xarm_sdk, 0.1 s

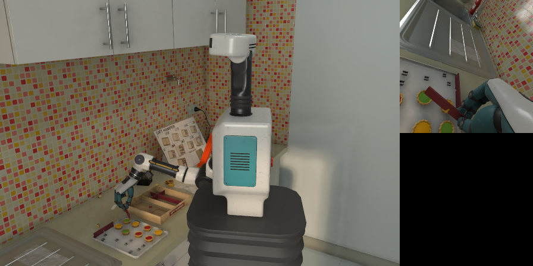R 524 -305 93, 4 4 -100, 76 65 5, 0, tips 15 40 124, 23 54 125, 6 52 126, -10 42 56, -22 41 51. Base. Camera -67 1010 860, 17 -94 -29, -98 -17 -2
arm.set_servo_cartesian([523.6, -304.9, 92.8, 176.9, -0.1, 130.8])
arm.set_gripper_position(0)
arm.move_thumb(15.4, 39.6, 124.0)
arm.move_index(23.0, 54.0, 124.8)
arm.move_middle(6.2, 52.2, 125.7)
arm.move_ring(-10.2, 42.0, 56.4)
arm.move_little(-21.7, 41.4, 51.4)
base.move(0.0, 0.0, 0.0)

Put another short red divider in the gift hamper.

arm.set_servo_cartesian([499.5, -355.8, 100.0, 176.9, -0.1, 118.8])
arm.move_thumb(16.3, 51.2, 119.8)
arm.move_index(22.6, 49.9, 123.5)
arm.move_middle(5.6, 45.8, 122.6)
arm.move_ring(-10.6, 42.3, 56.0)
arm.move_little(-21.1, 40.6, 52.1)
base.move(0.1, 0.1, 0.0)
